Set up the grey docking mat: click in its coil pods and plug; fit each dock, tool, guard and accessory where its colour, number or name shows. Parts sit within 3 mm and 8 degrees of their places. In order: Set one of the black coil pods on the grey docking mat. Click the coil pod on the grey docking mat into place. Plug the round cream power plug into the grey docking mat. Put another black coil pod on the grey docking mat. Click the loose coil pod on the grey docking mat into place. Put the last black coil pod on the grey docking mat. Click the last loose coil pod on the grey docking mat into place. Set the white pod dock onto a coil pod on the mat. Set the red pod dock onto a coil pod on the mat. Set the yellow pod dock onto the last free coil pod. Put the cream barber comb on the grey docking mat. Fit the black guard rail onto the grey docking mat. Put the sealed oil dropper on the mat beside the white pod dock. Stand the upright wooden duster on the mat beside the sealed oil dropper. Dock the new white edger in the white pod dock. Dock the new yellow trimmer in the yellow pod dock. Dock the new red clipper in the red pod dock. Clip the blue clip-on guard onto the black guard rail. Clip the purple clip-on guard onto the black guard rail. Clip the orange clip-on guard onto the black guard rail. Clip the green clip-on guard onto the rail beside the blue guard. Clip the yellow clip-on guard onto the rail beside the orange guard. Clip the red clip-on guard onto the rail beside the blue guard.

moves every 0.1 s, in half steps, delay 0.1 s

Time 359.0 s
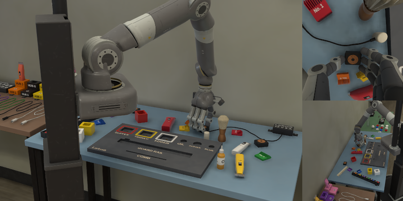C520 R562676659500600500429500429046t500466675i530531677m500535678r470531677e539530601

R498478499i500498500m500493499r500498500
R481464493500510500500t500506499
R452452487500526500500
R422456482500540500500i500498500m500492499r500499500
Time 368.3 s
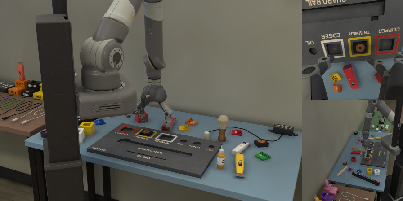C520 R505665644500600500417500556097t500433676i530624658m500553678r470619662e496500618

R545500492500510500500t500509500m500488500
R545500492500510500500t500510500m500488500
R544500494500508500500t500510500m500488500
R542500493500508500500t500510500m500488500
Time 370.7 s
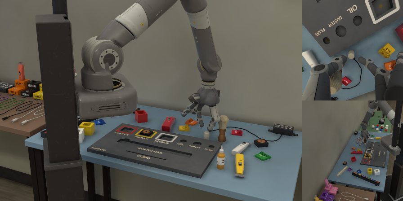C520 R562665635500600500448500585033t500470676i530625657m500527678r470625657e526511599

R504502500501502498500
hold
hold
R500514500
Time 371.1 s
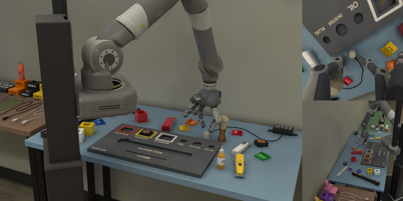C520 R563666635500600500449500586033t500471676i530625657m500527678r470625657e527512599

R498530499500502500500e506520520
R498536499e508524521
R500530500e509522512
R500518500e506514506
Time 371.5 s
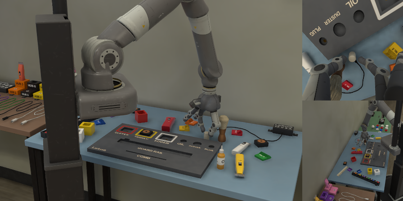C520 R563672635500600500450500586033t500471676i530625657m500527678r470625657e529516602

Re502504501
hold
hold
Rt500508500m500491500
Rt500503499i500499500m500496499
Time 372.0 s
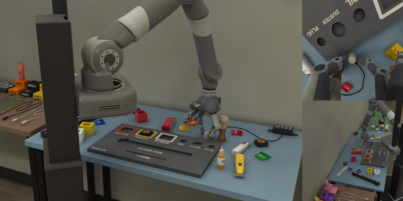C520 R563674635500600500450500586033t500471676i530625657m500527678r470625657e529517603

Rt500512496i500496503m500483494r500495504
Rt500505500i500501500m500495500r500500501
Rt500501500m500499500
Rt500511496i500497503m500483493r500498502
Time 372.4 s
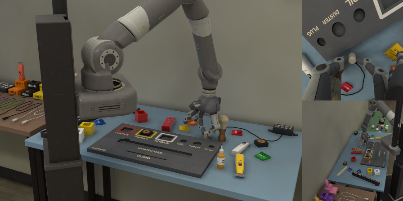C520 R563674635500600500450500586020t500476675i530623658m500520678r470623659e529517603

Rt500521491i500493506m500467483r500493506
Rt500525488i500492506m500462479
R501492498i500492506m500463480r500492506
R499480497t500525489i500492506m500462480r500492506
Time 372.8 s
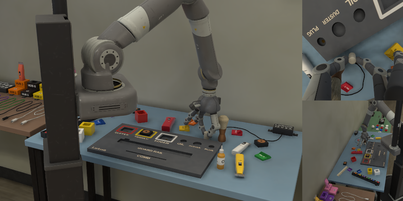C520 R563673635500600500450500586017t500478674i530616663m500518676r470617663e529517603

R501468484500502500500i500492505r500492505
R502458459500504500500i500492505r500492505
R504462437500504500500i500492505r500492505
R504474420499506502500i500492505r500492505
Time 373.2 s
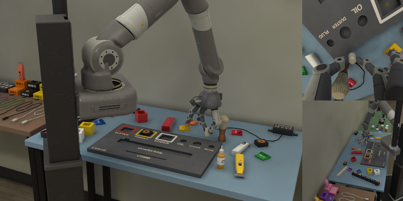C520 R563666629501600500451500587017t500478674i530607670m500518677r470607670e527512598

R505490416499506502500i500492505r500492504
R505502419500506500500i500493503
R504512439r500496502
R502522471i500497501r500496502
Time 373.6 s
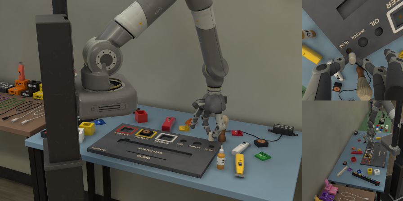C520 R565664611500600500455500589017t500478674i530597675m500518677r470598675e528507587

R500522493
R500510500
hold
hold
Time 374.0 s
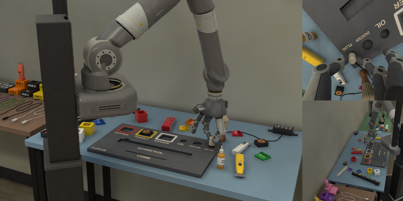C520 R565668609500600500455500589017t500478674i530596676m500518677r470595676e530509586

hold
R500504500503504502500
R500508500505506503500
R503510499505504503500
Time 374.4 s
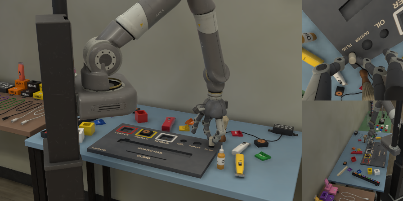C520 R565668609499600502457498590017t500478674i530596676m500518677r470595676e531509585

R502512501503502502500
R499514502502502501500
R497516501
R498518499
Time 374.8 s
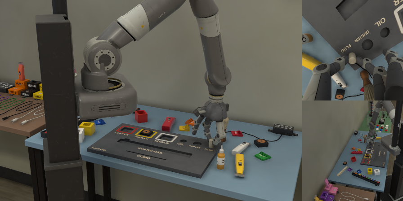C520 R565671609498600504458496591017t500478674i530596676m500518676r470595676e533512583

R498524499
R498528499
R498528499
R500524500
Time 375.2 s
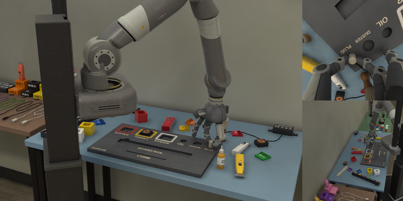C520 R565673609498600504458496591016t500479674i530596676m500518676r470595676e535513583

hold
hold
hold
hold
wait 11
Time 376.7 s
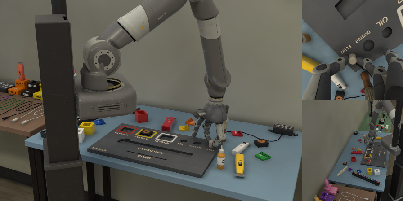C520 R565673609499600504458496591016t500479674i530596676m500519676r470595676e535513583

hold
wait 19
R497516498
R497510498
R498504499
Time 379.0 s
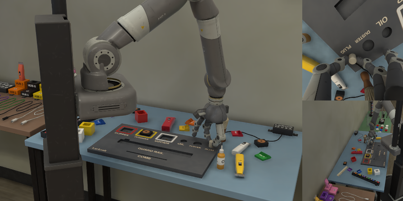C520 R565673609499600504458496591016t500479674i530596676m500518676r470595676e535513583

R498500499
R498498499
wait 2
Rt500513496m500480492
Rt500501500m500499500
Rt500499500m500501500
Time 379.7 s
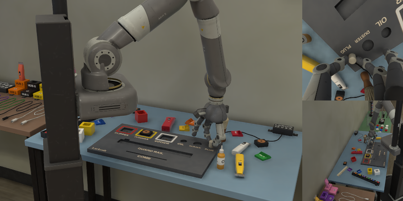C520 R565672609498600504458496591017t500478674i530596676m500518677r470595676e534513583

Rt500498500m500502500
Rt500497499m500503499
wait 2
Rt500499501i500511494m500503501r500511494
R500494500t500498501i500519489m500503501r500517491
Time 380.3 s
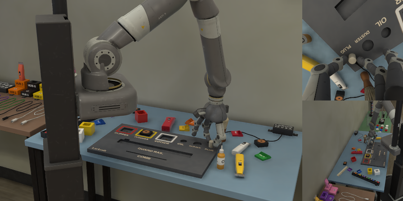C520 R565672609498600504458496591026t500474674i530596676m500523677r470595676e534513583

R500478500t500498501i500520488m500503501r500520488
R500466500t500498501i500517488r500516489
R500464500i500511492m500502501r500512491
R500474500i500507494r500508493
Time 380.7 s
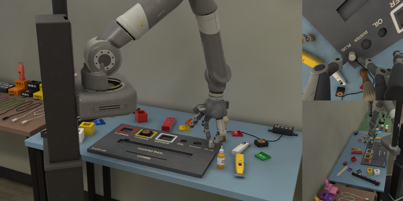C520 R565667609498600504458496591031t500472675i530619662m500526678r470617663e532509582

Rr500505496
R500498500r500503497
Ri500501499
Ri500501499
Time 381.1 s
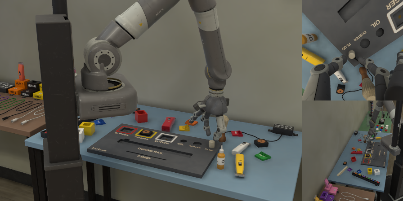C520 R565664609498600504458496591032t500471676i530624657m500527678r470624658e530507581

Rt500496502i500499501m500503501r500499501
Rt500481505i500491507m500518504r500491507
Rt500459506i500479515m500538505r500479515
Rt500445500i500472518m500553500r500471518
Rt500457496i500476513m500541496r500475513
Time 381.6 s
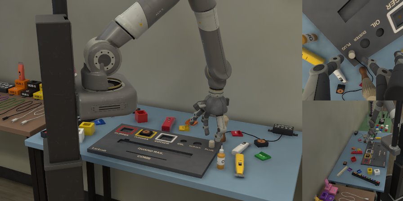C520 R565664609498600504458496591068t500454681i530615664m500545683r470615664e530507581

Ri500485507m500527494r500485507
Rt500485495
hold
Rt500495498
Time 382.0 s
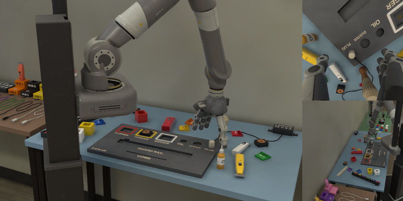C520 R565664609498600504458496591152t500412678i530592677m500589679r470591677e530507581

R500492500t500507500i500490501m500492500r500490501
R500480500t500511500i500487501m500488500r500487501
R500456500t500510499i500488500m500489499r500488500
R498430499t500508499i500490499m500490499r500490499
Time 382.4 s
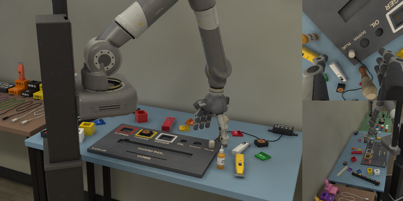C520 R565662609498600504458496591144t500415677i530582679m500582679r470581679e529506580

R507418500500514500500t500507499i500490499m500489499r500490499
R521424504499536502500t500507500i500489500m500488500r500489500
R532444508498556503500t500507500i500488500m500487500r500488500
R541472509498568503500t500508499i500487500m500487500r500488500e491496530
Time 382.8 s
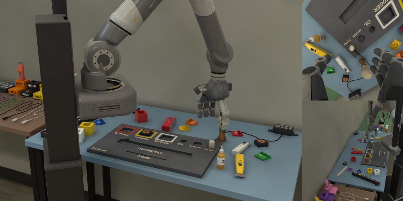C520 R567646610499600504471496596121t500424676i530568678m500568678r470568678e520496577

R541492509498572503500t500508499i500488500m500487500r500488500e503510537
R541500509496572502500t500509499i500488500m500487500r500488500e510516534
R542504507497572501500t500510500i500488500m500487500r500488500e512518531
R543504510497572501500t500511500i500488500m500488500r500488500
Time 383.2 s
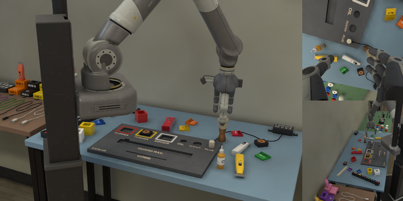C520 R576642612498600503525498597096t500433676i530553678m500552678r470553678e519497583

R543504510499572502500t500511500i500488500m500488500r500488500
R541504509500572500500t500511500i500490500m500495500r500490500
R541504506498572499500t500511500i500495500m500495500r500495500
R542504507498572499500t500512500i500496500m500497500r500496500
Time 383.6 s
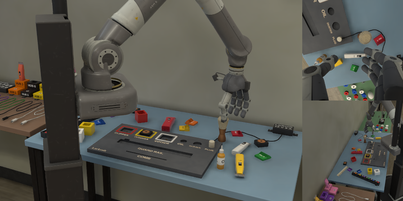C520 R585643614498600502573500568070t500445676i530539678m500539678r470539678e522502590

R543506510498572499500t500512500r500498500
R541504509499572502500t500501500i500499500m500499500r500499500
R541504509500572500500t500506499i500495499m500495499r500495499
R542504507498572499500t500503500i500499500m500499500r500499500
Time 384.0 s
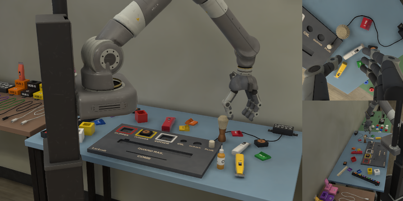C520 R595644616498600502598501518056t500457676i530536678m500536678r470536678e525508598

R541504509498570499500t500505500
R541504509498572499500i500500501m500500501r500501500
R541504506498572499500t500512498i500494499m500494499r500494499
R541504509500572500500t500502500i500501500m500501500r500501500
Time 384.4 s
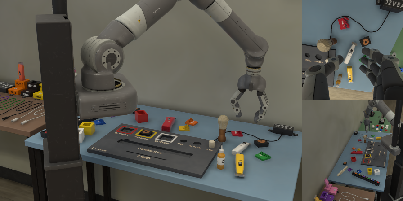C520 R604645618499600501593501463051t500460676i530535678m500535678r470535678e527516605

R541506509500572500500
R542506507498572499500
R542514507498572499500
R541530509499572497500
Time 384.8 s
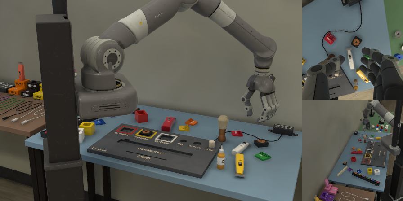C520 R614646619499600500558501419048t500463675i530535678m500535678r470535678e530526611

R532548506499556497500
R517562503501530498500
R507568500501512498500
R501566498
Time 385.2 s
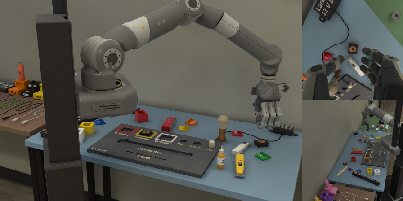C520 R620656621500600500521500402049t500463675i530535678m500535678r470535678e535539614

R500556500
R500542500e505530508
R500526500e500520507
Re502506501
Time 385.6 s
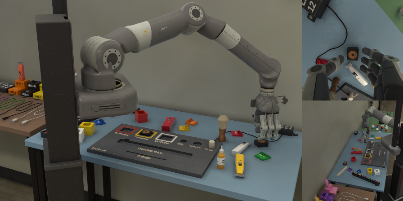C520 R621669621500600500519500402049t500463675i530535678m500535678r470535678e537547615

hold
hold
hold
R498514499
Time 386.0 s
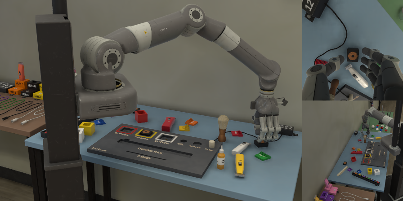C520 R621670621500600500520500402049t500463675i530535678m500535678r470535678e537548615

R498526499
R498528499
R500524500
R498516499
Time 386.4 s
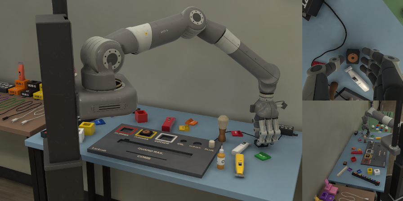C520 R621674621500600500520500402049t500463675i530535678m500535678r470535678e538551615

hold
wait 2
R500500500
Rt500508500i500492500m500492500r500492500
Rt500501500i500499500m500499500r500499500
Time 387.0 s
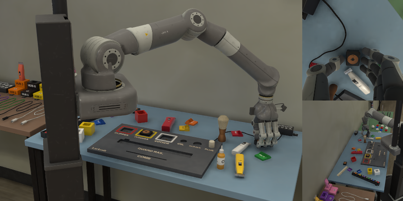C520 R620676621500600500520500402049t500463675i530535678m500535678r470535678e538552615

Rt500504500i500498500m500498500r500498500
Rt500504500i500495500m500495500r500495500
Ri500495500m500495500r500495500
Rt500504500i500495500m500495500r500495500
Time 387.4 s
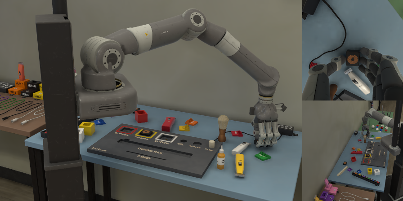C520 R620676621500600500520500402039t500468676i530529678m500531678r470529678e538552615

Rt500501500i500499500m500499500r500501500
Rt500504499m500498499r500500499
Rt500507498i500498499m500496499r500498499
Rt500508498i500497499
R500494500i500496499m500494499r500497500
R500482500
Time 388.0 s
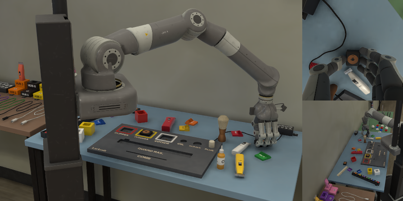C520 R620676621500600500520500402038t500469676i530528678m500530678r470527677e538552615

R500460500
R500436500t500507498i500496499
R500416500
R498404499
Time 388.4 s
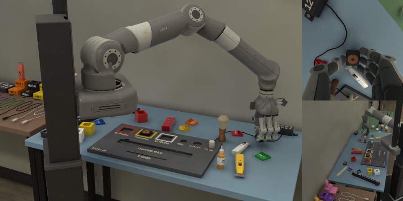C520 R620668621500600500520500402038t500469676i530528678m500530678r470526678e537546615

R500402500
R500410500
R500430500
R500454500
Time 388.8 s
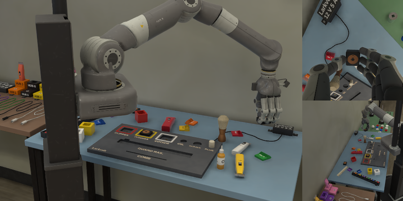C520 R620647621501600500520500402037t500469676i530528678m500530678r470526678e532533614

R500476500
hold
hold
R500500500
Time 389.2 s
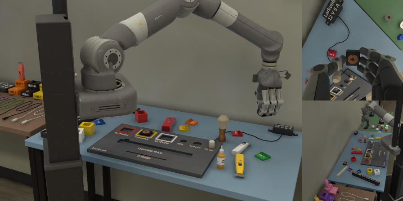C520 R620640621500600500520500402037t500469676i530528678m500530678r470526678e530530614

hold
B496500505
B484500519
R495498504 B469499534
B458499539
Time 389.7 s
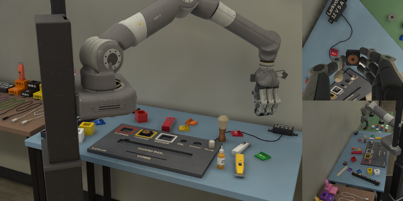C520 R616641627500600500524500403037t500470676i530528678m500530678r470526678e526530616

B454499540
B459500538
B470501528
B486501511
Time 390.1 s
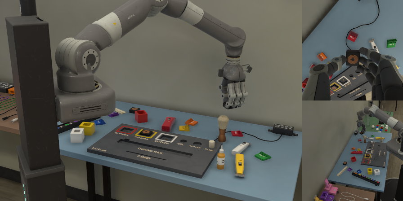C520 R585640645500600500538500407037t500470676i530528678m500530678r470526678e498530621

R507504497
hold
hold
hold
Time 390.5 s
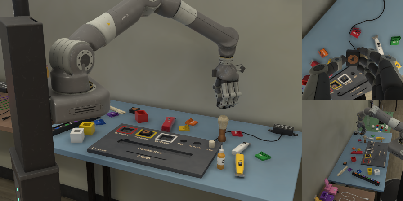C520 R582641645500600500539500408037t500470676i530528678m500530678r470526678e494530620

hold
R503500499
hold
hold
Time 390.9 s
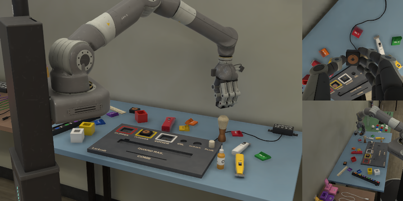C520 R581640646500600500539500408037t500470676i530528678m500530678r470526678e494530620

hold
R490496496500504500500 B500500500
R474494493500510500500
R442508488500522500500
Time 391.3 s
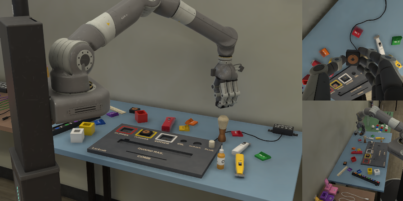C520 R580640646500600500538500408037t500470676i530528678m500530678r470526678e493529621

R414530480500532500500
R399546478500538500500
R394550474500540500500
R392552473499542502500
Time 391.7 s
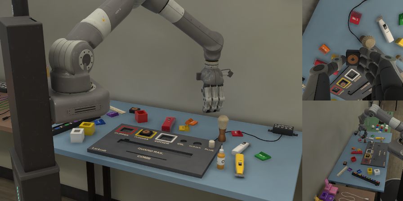C520 R562646642500600501517501401037t500470676i530528678m500530678r470526678e482521624

R392552473499542502500
R393554476499540502500
R393552476499540502500
R399550478499538502500
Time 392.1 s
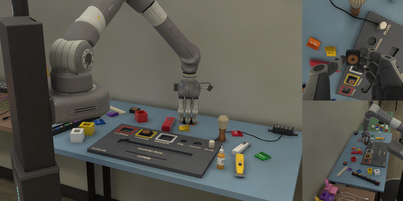C520 R538658636500600501485501401037t500470676i530528678m500530678r470526678e470517628

R410548478500534500500
R439540484498524499500
R468528492499512502500
R487514499499504502500
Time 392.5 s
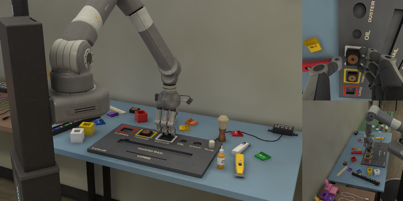C520 R519668631501600500460500408037t500470676i530528678m500530678r470526678e463518631

hold
R498498499
hold
R501500498502500501500
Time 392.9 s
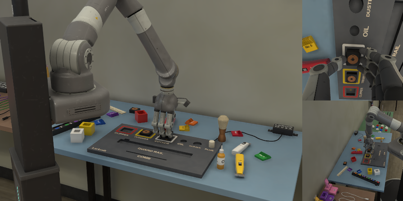C520 R517670631500600500458500409037t500470676i530528678m500530678r470526678e463519632

R501506498502502504500
R501510498504502505500
R500512500
R500512500
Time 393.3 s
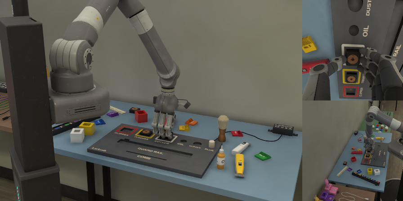C520 R517671631498600502458501409037t500470676i530528678m500530678r470526678e465519631

R500508500
hold
hold
hold
